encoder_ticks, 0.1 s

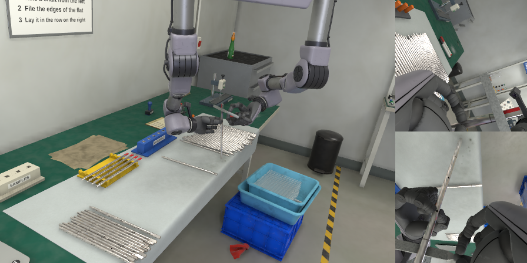R joints -13 1 88 63 -103 89, 220 -49 237, -13 97 21, -37 15 -92, 0, tips 15 36 109, 21 54 110, 5 45 62, -12 43 56, -28 40 51. L joints -2 -5 49 95 -68 -25, 269 -55 183, -27 -96 11, -90 29 32, 0, tips 15 -38 108, 21 -53 110, 5 -45 62, -12 -43 56, -28 -40 50. Torso joints 739. Base. Camera -940 415 646, 89 -27 -38, -24 -96 11
1901,2054,3050,2760,880,3066,0,15,36,109,21,54,110,5,45,62,-12,43,56,-28,40,51,2027,1988,2600,3130,1269,1761,0,15,-38,108,21,-53,110,5,-45,62,-12,-43,56,-28,-40,50,739,0,0,2048

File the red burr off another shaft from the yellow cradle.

1849,2076,3094,2780,887,3062,0,20,54,97,20,39,100,5,46,62,-12,43,57,-28,40,51,2029,1989,2593,3131,1270,1758,0,18,-53,102,20,-36,93,5,-45,62,-12,-42,56,-27,-39,51,739,0,0,2048
